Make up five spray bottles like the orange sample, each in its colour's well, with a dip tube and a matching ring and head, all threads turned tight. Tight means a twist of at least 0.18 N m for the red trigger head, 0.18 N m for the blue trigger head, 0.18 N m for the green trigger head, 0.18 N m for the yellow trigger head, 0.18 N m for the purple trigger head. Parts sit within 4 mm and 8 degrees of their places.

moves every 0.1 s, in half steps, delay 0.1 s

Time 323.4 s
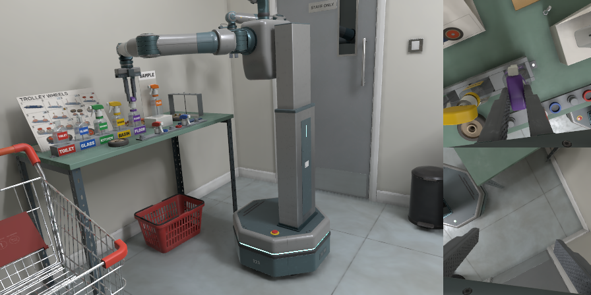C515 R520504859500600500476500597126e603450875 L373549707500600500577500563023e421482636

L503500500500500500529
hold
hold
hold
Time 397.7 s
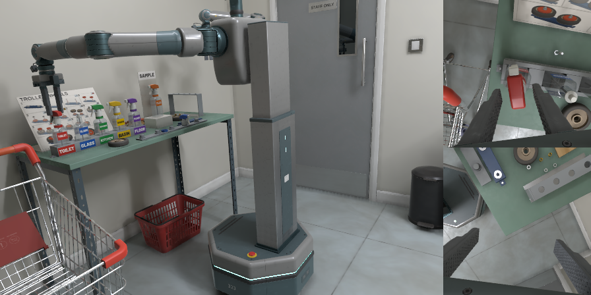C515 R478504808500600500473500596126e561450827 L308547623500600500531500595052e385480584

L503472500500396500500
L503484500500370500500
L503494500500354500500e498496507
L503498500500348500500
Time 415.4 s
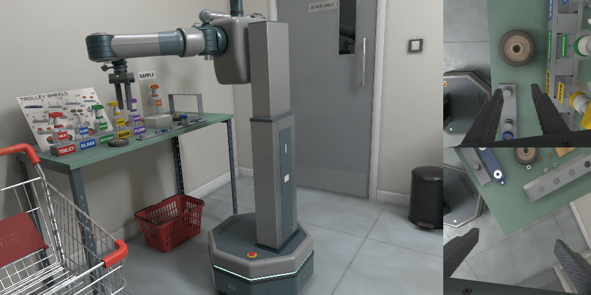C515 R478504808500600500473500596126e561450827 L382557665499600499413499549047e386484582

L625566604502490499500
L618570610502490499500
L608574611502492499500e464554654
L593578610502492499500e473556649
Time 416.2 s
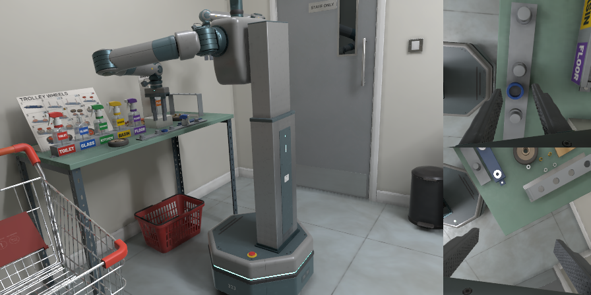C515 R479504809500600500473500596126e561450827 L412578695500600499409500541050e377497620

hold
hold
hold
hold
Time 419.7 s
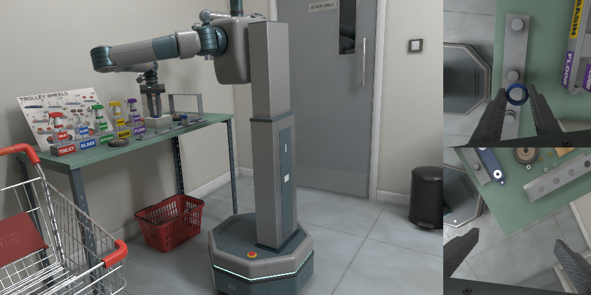C515 R479504809500600500473500596126e561450827 L401567690500600500408500540036e378488606

L377414420
L373420419
L370426418
L369428417e526472434
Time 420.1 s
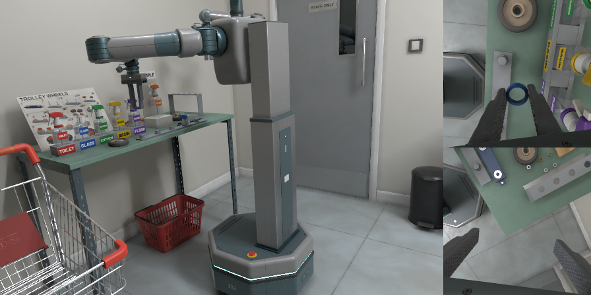C515 R479504809500600500473500596126e561450827 L381554677500600500408500540036e382482591

L369432417e522474448
L369432417e518476462
L367436415e512482474
L364442415e510482481
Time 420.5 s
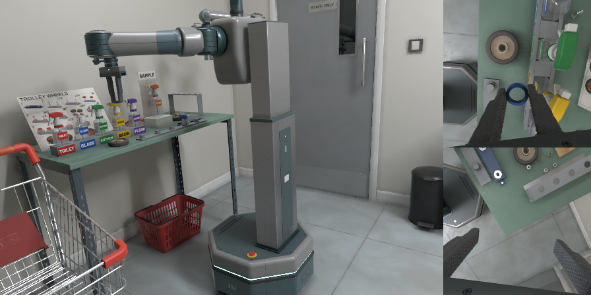C515 R478504808500600500473500596126e561450827 L360543664500600500408500540036e386478582

L363452413
L364476415
L370502418
L391538432
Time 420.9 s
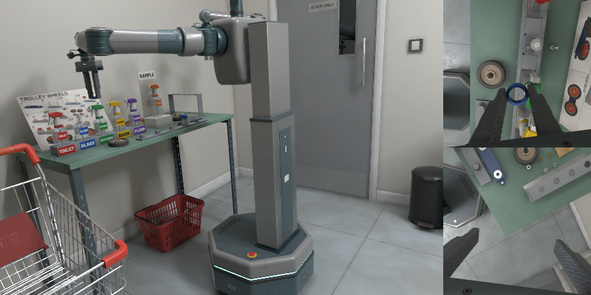C515 R478504808500600500473500596126e561450827 L338536651501600501408501540036e387477581

L418568448
L452576467
L476566484
L492540494
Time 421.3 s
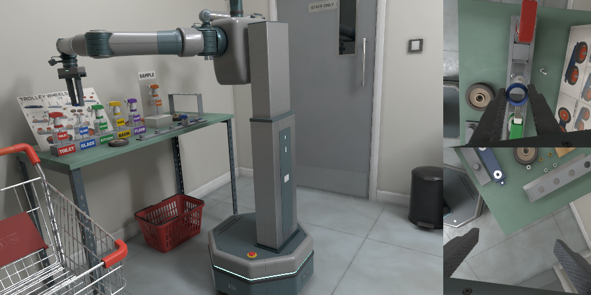C515 R478504808500600500473500596126e561450827 L325546643501600500408500540036e386481583

hold
L503506500
hold
hold
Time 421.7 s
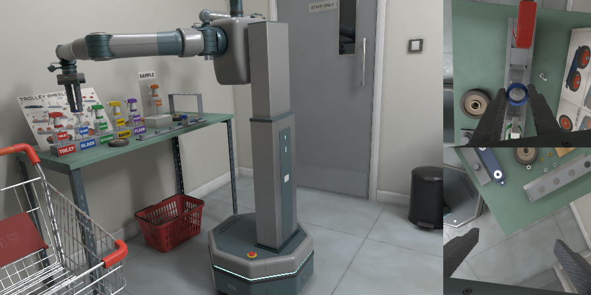C515 R478504808500600500473500596126e561450827 L324550642500600500408500540036e386482583

hold
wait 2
L504496502
hold
hold
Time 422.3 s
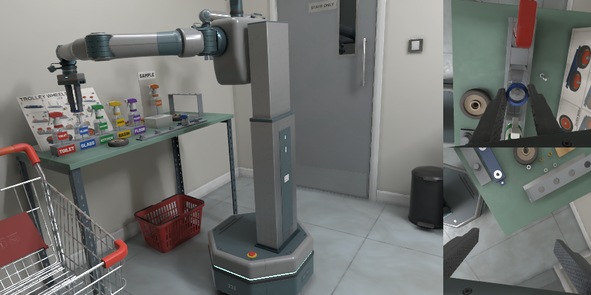C515 R478504808500600500473500596126e561450827 L324550642500600500408500540036e386482583

hold
L503508500
L504518502
L506524501
L503524500
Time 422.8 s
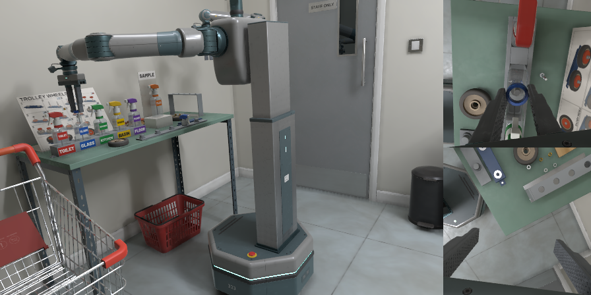C515 R478504808500600500473500596126e561450827 L324552643500600500408500540036e386483583

L503524500
L502526499
L503532500
L503538500
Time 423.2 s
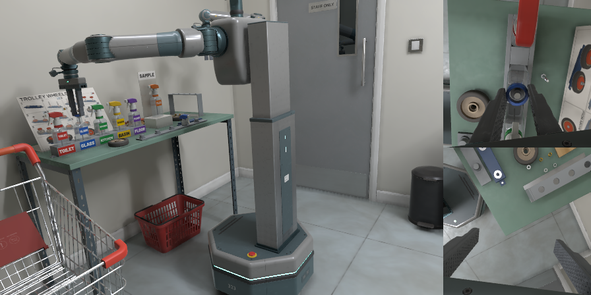C515 R478504808500600500473500596126e561450827 L324555643500600500408500540036e386484583

L503536500
L503528497
L502516499
hold
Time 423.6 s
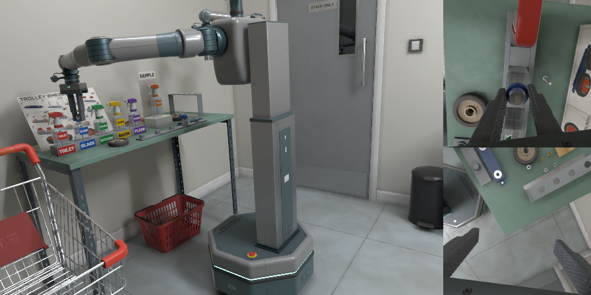C515 R478504808500600500473500596126e561450827 L324562643500600500408500540036e386486583

hold
hold
hold
L503498500500500500512
hold
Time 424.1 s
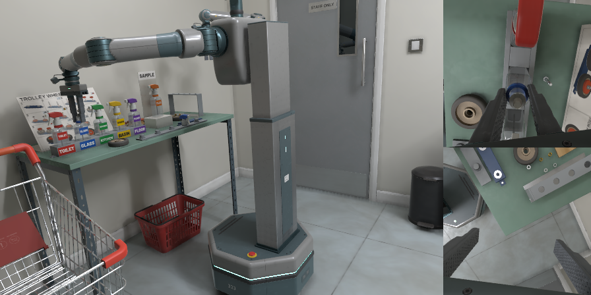C515 R478504808500600500473500596126e561450827 L324562643500600500408500540036e386486583

hold
hold
L502488499
L502474499e497486505
L504444499
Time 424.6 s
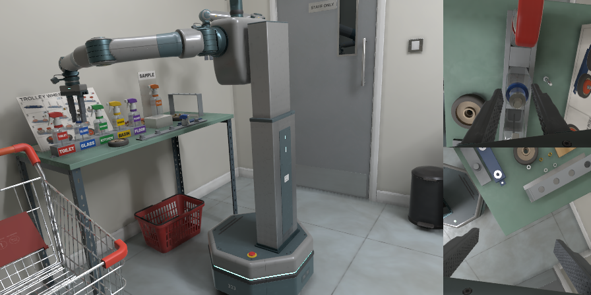C515 R478504808500600500473500596126e561450827 L324562643500600500408500540048e386486583

L508412501
L526392507500494500500
L558392517500486500500
L595414530500474500500
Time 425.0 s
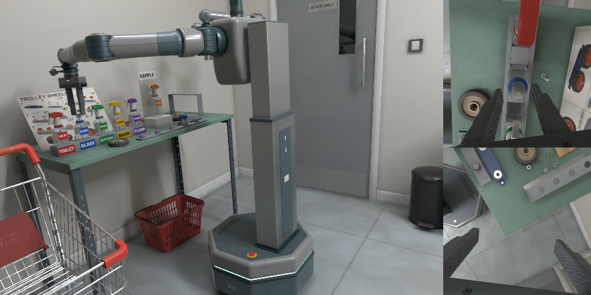C515 R478504808500600500473500596126e561450827 L326549643500600500408500539048e387481581

L628442542500466500500
L650470552500460500500
L662494561500456497500e508494485
L663510568500454497500
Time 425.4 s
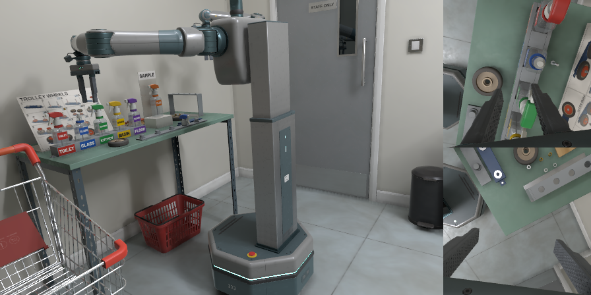C515 R479504808500600500473500596126e561450827 L346540650499600500402499521048e389479576

L661522575500454497500
L659530582500454497500
L655536587500454497500
L651540591502456499500e465506573
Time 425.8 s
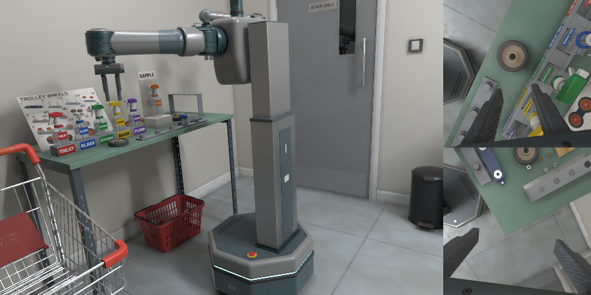C515 R478504808500600500473500596126e561450827 L370543662499600499400499496048e387479580

L647544596503456497500
L641548601503456497500
L638550607502456496500
L632550612500456497500e457522655
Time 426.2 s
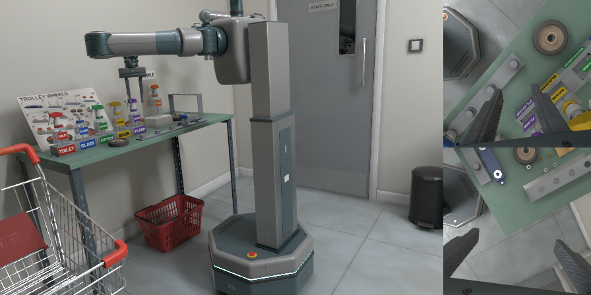C515 R478504809500600500473500596126e561450827 L390549675499600500403499475048e382480591

L627550616502456499500
L622550619502456499500
L618550623502456499500
L610550627502456499500
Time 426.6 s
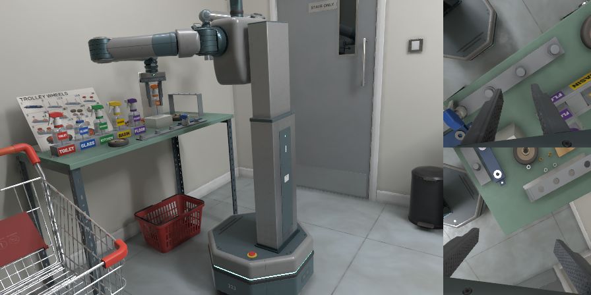C515 R478504809500600500473500596126e561450827 L410558694499600499412499452048e376484617

L606550631502456499500e517548686
L599548629503458500500e528546674
L591546625503460500500e536544660
L574538605503466500500e539540631
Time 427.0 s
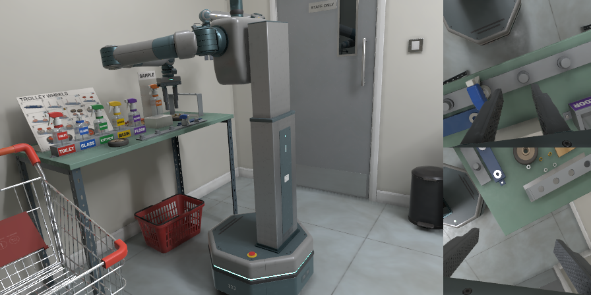C515 R479504809500600500473500596126e561450827 L427566715500600499426499432048e377492647

L554528580502474499500e534528597
L532516548502484499500e523518559
L516508523e513512528
L506502508503496500500
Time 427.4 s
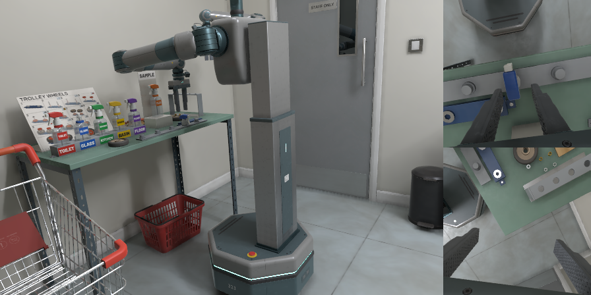C515 R479504809500600500473500596126e561450827 L438572730500600499439499421048e383497666

hold
hold
hold
hold
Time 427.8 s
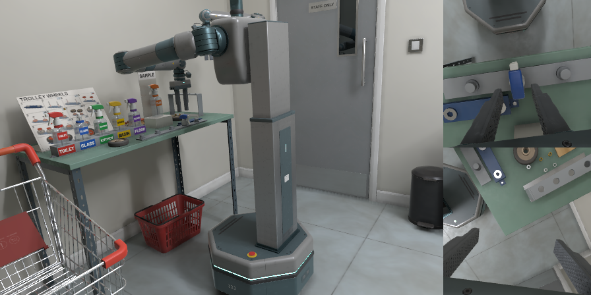C515 R479504809500600500473500596126e561450827 L438572731500600500440500420048e383497666

hold
L499500496
L498500494
hold
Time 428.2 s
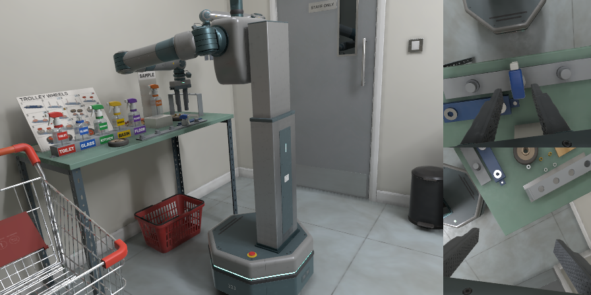C515 R479504809500600500473500596126e561450827 L438572731500600500440500420048e383498666

hold
hold
L500512497
L502528496500500500490
L503544497
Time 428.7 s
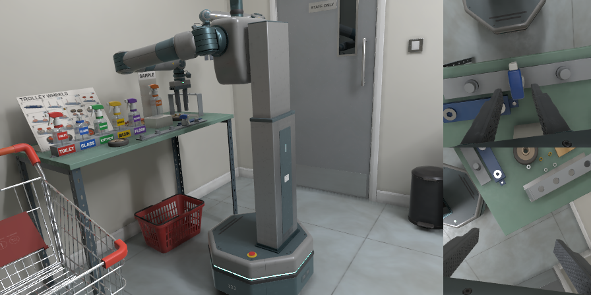C515 R479504809500600500473500596126e561450827 L438572731500600500440500420048e383498666

L503550497
L502544499
L500534497
L500520497
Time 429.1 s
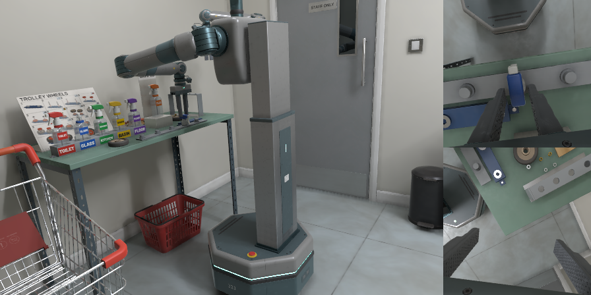C515 R479504809500600500473500596126e561450827 L438580731500600500440500420038e384503666

L500510497500500500462
hold
hold
hold
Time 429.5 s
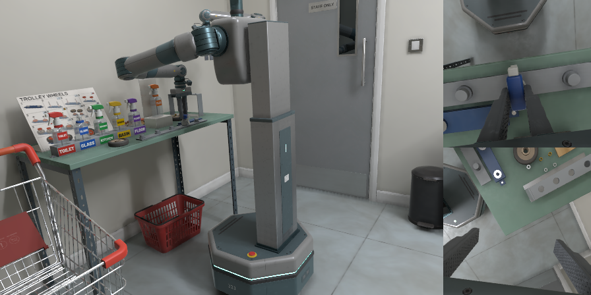C515 R479504809500600500473500596126e561450827 L438583731500600500440500420023e385505666

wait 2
L500496497
L500484497
L499464496
L488430489501504502500
L472402476500510500500
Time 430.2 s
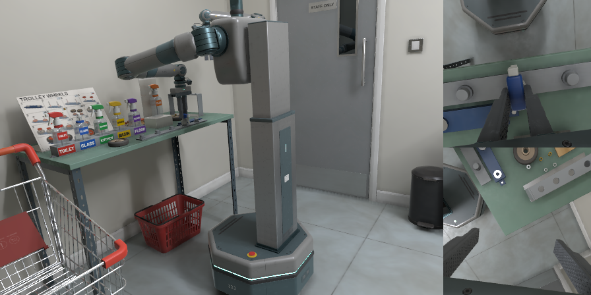C515 R479504809500600500473500596126e561450827 L438581731500600500440500420023e384504666

L445388455500518500500e469414440
L419388434500526500500
L400398417500532500500
L388408409500536500500
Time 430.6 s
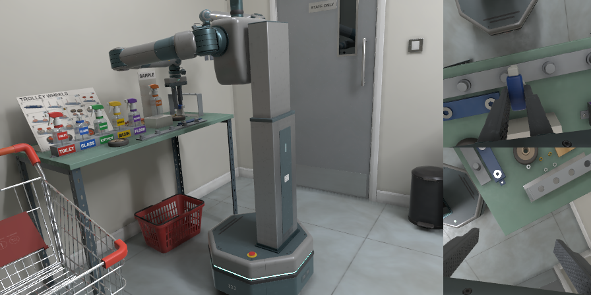C515 R479504809500600500473500596126e561450827 L429563724500600501432500427023e378489652

L383420402499538498500
L379428401497538500500
L375434399498540501500
L373438397498540501500e505468356
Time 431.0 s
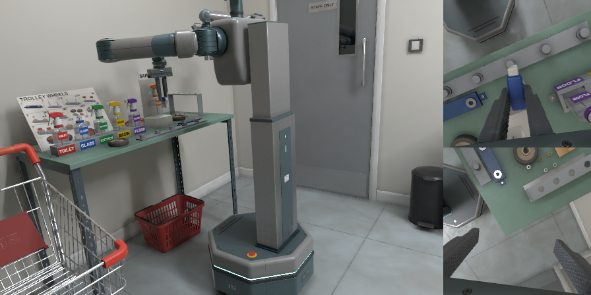C515 R479504809500600500473500596126e561450827 L409550709500600500418500443023e375481628

L372444396498542501500e512474360
L372446396500542500500e519476375
L369450395500542500500e522484383
L369452395498542501500e525484396
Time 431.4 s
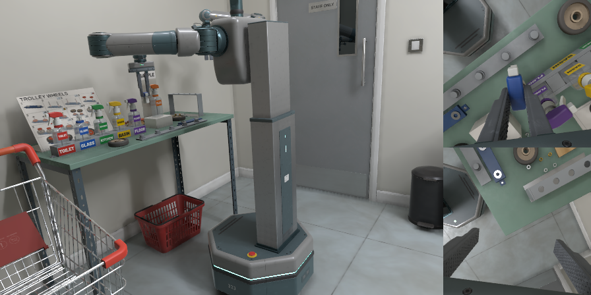C515 R479504809500600500473500596126e561450827 L391542695500600500408500460023e377478611

L369454395500542503500
L371456394500544503500
L369458395498544501500
L368462394498544501500
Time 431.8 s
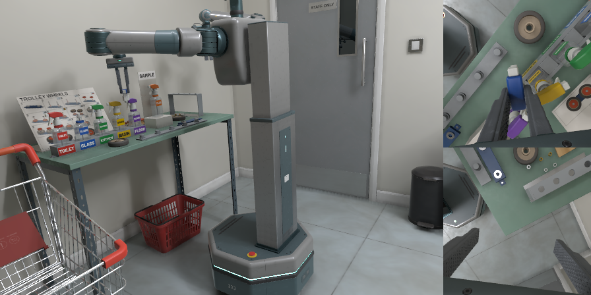C515 R478504809500600500473500596126e561450827 L367534676500600500401500486023e382476591

L368470394498544501500
L367478392500544503500e515498464
L367490392500544503500e511496475
L369506395500542503500
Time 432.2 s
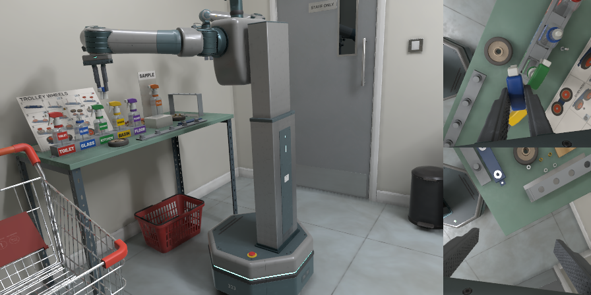C515 R478504808500600500473500596126e561450827 L346529660501600500400501510023e385476584

L384532407500538503500
L404556421498532501500
L435562447497522503500
L463558471
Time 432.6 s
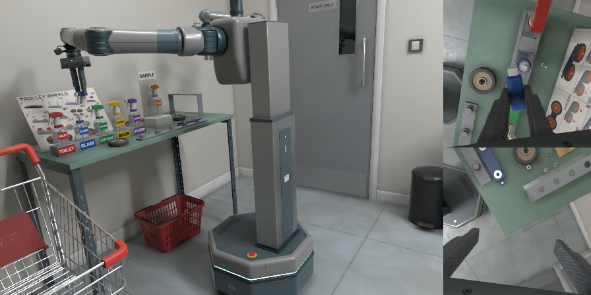C515 R478504808500600500473500596126e561450827 L328535645501600501404501530023e386478583

L485536489
L497518497500502503500
L503504500
hold
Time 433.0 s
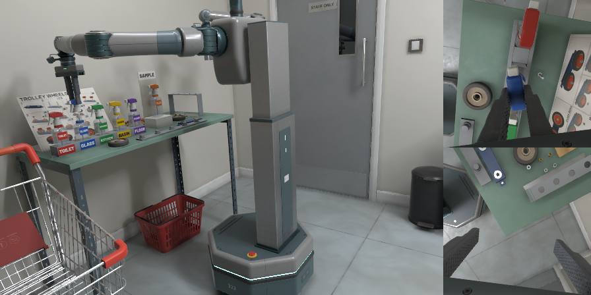C515 R478504808500600500473500596126e561450827 L324541642500600500406500533023e386480583

hold
hold
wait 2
L505498503
hold
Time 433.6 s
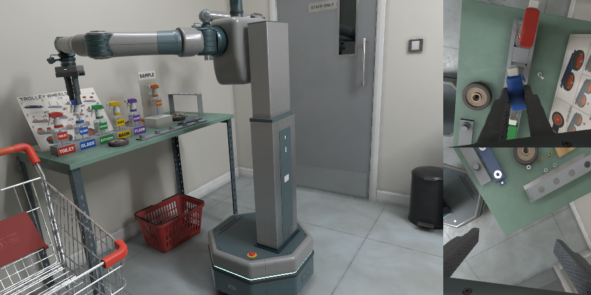C515 R478504808500600500473500596126e561450827 L324541643500600500406500533023e386480583

hold
hold
L503496500
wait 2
L503508500
L502520499
